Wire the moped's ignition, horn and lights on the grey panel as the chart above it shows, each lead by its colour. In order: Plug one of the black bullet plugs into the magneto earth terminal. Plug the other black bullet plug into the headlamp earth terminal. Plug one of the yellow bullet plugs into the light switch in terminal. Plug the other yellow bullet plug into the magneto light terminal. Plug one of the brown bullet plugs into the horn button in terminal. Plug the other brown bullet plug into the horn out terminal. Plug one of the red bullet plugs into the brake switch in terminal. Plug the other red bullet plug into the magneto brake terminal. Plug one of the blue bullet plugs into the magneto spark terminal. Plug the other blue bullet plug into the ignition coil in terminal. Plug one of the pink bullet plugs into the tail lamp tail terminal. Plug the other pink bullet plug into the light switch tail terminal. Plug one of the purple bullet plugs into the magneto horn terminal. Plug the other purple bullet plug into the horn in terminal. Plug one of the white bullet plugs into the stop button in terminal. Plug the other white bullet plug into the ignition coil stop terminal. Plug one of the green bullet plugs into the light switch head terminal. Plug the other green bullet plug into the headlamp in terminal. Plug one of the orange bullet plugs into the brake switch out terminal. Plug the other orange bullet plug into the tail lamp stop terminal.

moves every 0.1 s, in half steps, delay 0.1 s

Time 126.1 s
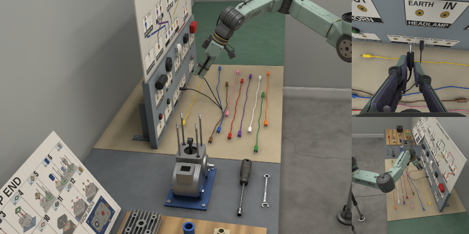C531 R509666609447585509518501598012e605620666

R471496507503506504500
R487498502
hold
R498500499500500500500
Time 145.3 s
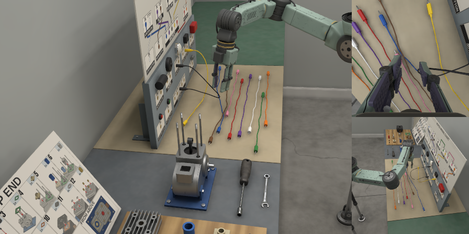C531 R526674584485599494423492563034e592625657

R400540461514474496500e433520406
R398530482510484499500e448520416
R403524494506490501500e460520428
R422518500504492502500e472516443
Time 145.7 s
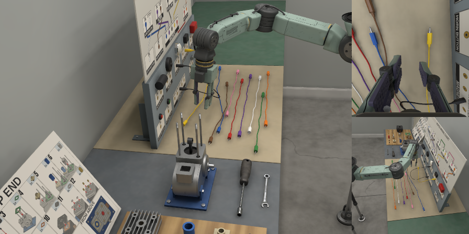C531 R508683574491600503411491545034e577628636

R448510503
R470504504501498503500
R487502502
hold
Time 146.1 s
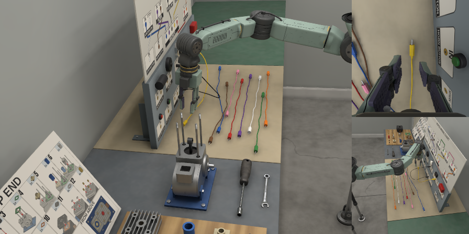C531 R496685573491600504409490541034e572631626

hold
hold
hold
R500510500500500500486
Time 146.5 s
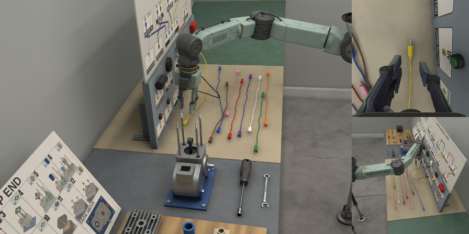C531 R495685573490599504409490541034e572631626

R497526501
R494544499
R492554498500502500500
R496552500
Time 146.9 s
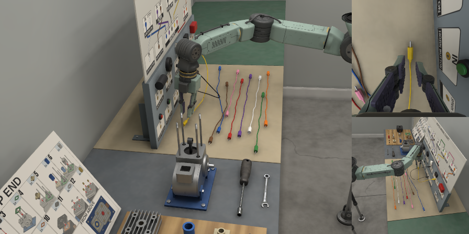C531 R495691573491599504409490541020e572634626

R496540503e499514502
R497522501
R498510499
R500504500
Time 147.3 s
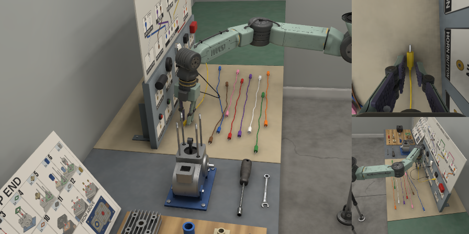C531 R494699574491599504410490542020e571637626

hold
hold
R500498500500500500480
hold
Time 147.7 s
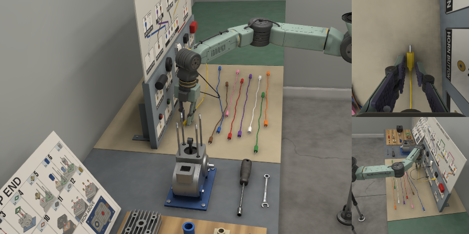C531 R494699574491599504410490542020e571638626

hold
hold
hold
hold
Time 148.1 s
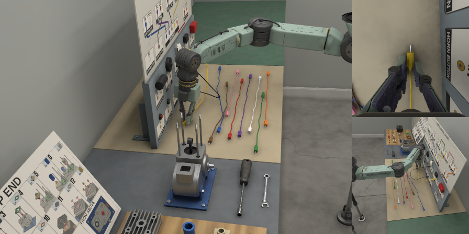C531 R494699574491599504410490542012e571638626

hold
hold
R503494499
R505484498
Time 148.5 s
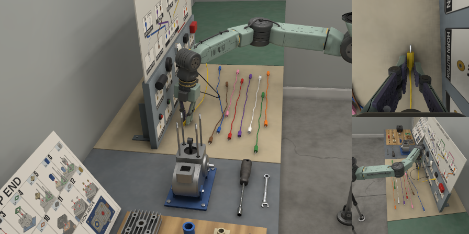C531 R494699574491599504410490542012e571638626

R519466499500502500500
R536454497497504501500
R552444497497506501500
R563440498496508500500e526462544
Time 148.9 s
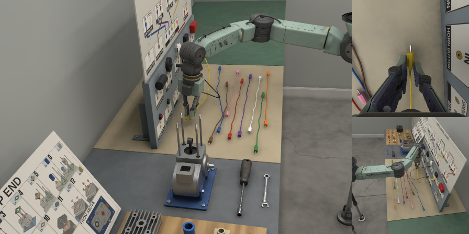C531 R499692573490599504411489544012e573635629

R570438498496510500500e529458543
R575438496496510500500e531460542
R581434494496512500500e532462541
R584430496496512500500e535460540
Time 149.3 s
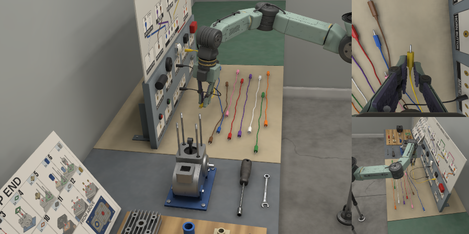C531 R516677572488599501415489551012e581625641

R589428501493516501500e542460544
R595432509490522501500e552462554
R590458536485536506500
R577490563481552510500
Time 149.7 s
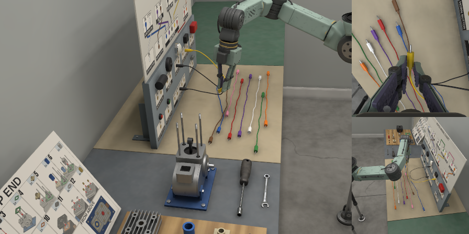C531 R534664575485599497424490565012e591617652

R561522584478562515500
R542540589479562518500e605528595
R535550595482562520500e613526585
R531550593484562521500e610526570
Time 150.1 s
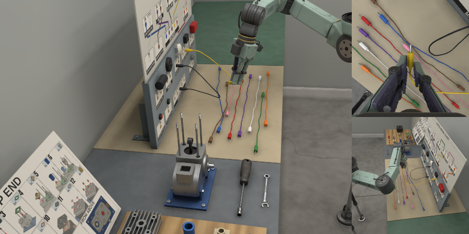C531 R544671593469595493460494591012e613622672

R526552594486564525500e606526556
R513550592491562525500
R478550589494556524500
R441548577498546520500
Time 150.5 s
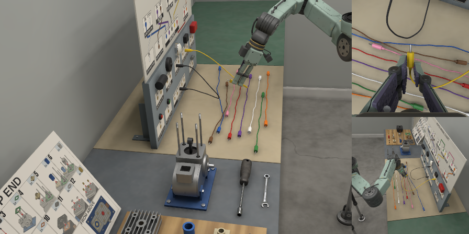C531 R548680609454589501499498600012e629626680

R414540556500530512500e471524498
R405530536501516507500e450518486
R401522525502508505500e445518483
R409520520500506504500e445516479
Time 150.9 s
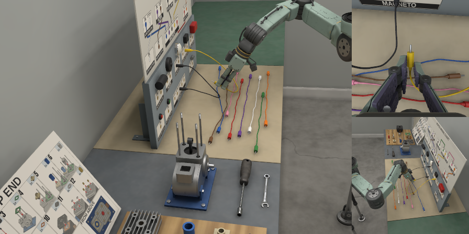C531 R530688620448585510518500598012e626632680

R417520518501506503500e452516483
R421516518501506503500e455516482
R428514515501504503500e460516482
R439514512501504503500e466512483
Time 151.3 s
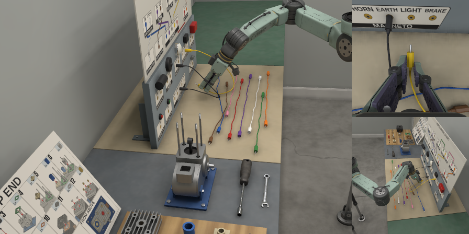C531 R514692625447584512522500597012e616636677

R455510507
R472504505
R487502502
hold
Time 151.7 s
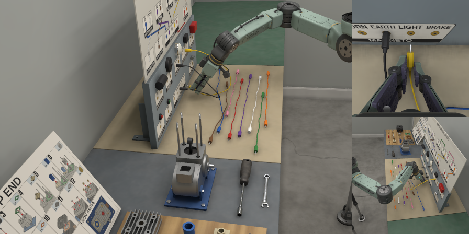C531 R506694626446583513524500597012e610638674

hold
hold
R493498501
R487496502
R485496503
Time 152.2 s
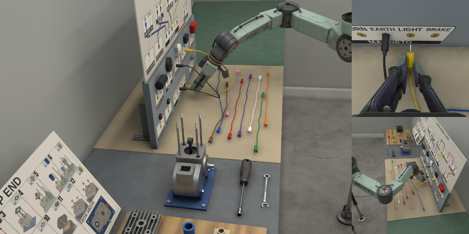C531 R505694626446583513524500597012e610638674

R485496503
R483498502
R483498502
R486500504
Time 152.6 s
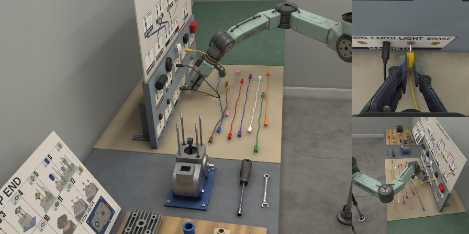C531 R502693627446583513524500597012e608638672

R492500502501500503500
R495498502
R496494503502500505500
R499490502501498510500
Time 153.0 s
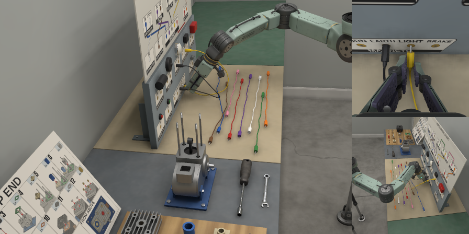C531 R501693627446583514524500597012e607639672

R502484501503498515500e516494509
R503480499504498518500
R502478501504498518500
R497482501504498518500
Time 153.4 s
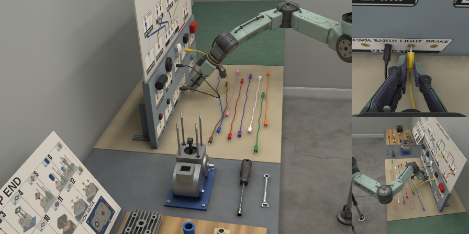C531 R502691627439578514523500597012e610638674

R495484502503498515500
R495490502503498511500
hold
hold
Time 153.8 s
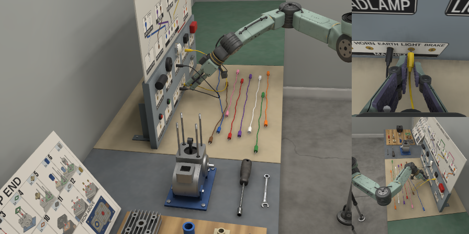C531 R502689627433573515521500598012e613639675

hold
hold
hold
hold
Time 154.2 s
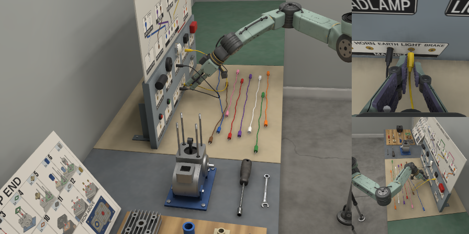C531 R502689627433572515521500598012e613639675

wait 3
R497502501
R495506502
R492506502
R489506503
R484504505
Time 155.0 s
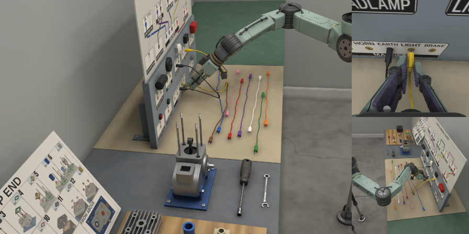C531 R501689627432572515521500598012e613640675

R481504505
R476504507
R473506508
R473506508
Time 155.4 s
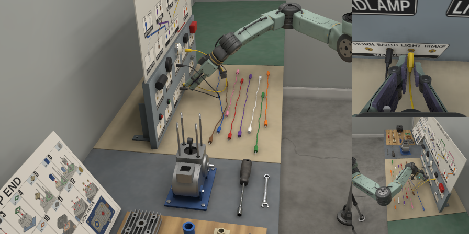C531 R501689627433573515521500598012e612640675

hold
hold
hold
R489504503e502496501
R500502500
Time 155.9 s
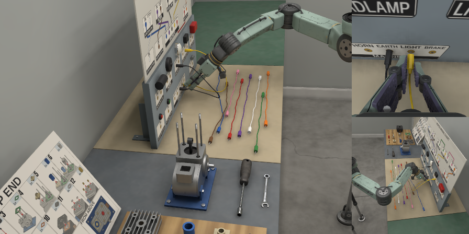C531 R500689628433573515521500598012e612640675

R503502499
hold
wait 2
R505500498
R508500498
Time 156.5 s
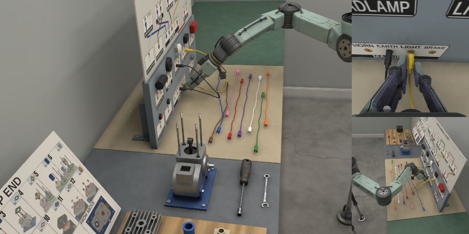C531 R500689628432572515521500598012e612639675

R511500497
hold
hold
hold
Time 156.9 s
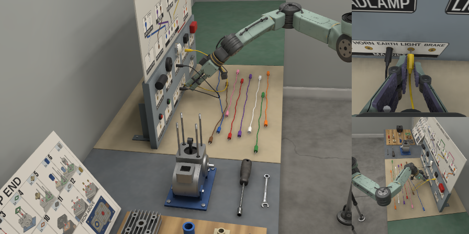C531 R502690627432572515521500598012e613639676

hold
R499506502
R497510501
R495508502
R489506503
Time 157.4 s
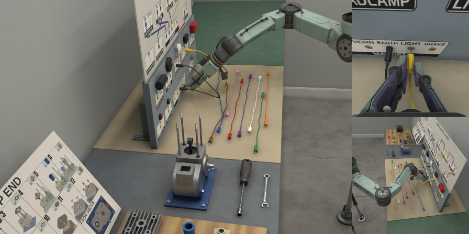C531 R502690627432571515521500598012e613640676

R485504503
R482502504
R479500505
R477500505
